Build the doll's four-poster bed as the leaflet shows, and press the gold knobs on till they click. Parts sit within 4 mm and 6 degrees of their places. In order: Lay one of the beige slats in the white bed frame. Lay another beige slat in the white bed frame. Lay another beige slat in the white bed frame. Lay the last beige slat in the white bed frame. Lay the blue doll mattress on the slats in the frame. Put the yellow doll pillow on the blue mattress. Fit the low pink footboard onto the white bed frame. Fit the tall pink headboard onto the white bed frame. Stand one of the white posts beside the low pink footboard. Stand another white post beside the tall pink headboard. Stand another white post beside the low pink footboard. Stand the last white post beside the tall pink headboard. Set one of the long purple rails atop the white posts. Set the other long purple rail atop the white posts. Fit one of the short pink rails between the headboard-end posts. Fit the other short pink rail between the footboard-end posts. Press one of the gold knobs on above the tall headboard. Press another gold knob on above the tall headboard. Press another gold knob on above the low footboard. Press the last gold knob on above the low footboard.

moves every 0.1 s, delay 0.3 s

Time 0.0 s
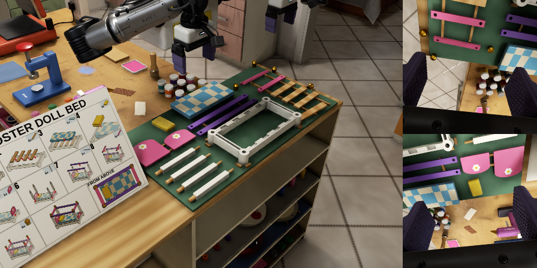C539 R497626483500600500429500429094e425616497 L569637570500600500429500429094e611627630

hold
R500498500 L500498500
R500493500e500493500 L500493500e500493500
R500487500e500486500 L500486500e500486500
R500480500e500480500 L500480500e500480500
R500476500e501478500 L500476500e500477500
R500474500e502476500 L500474500e499475499
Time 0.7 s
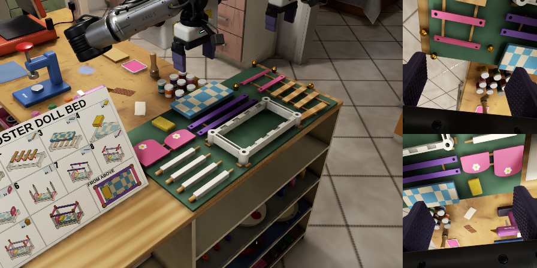C539 R497624483500600500429500429094e426615497 L569635570500600500429500429094e611626630

R500477500e501478500 L500476500e500477499
R500477500e500478500 L500477500e500478500
R500477500e500478500 L500478500e500478500
R500478500e500478500 L500479500e500478500
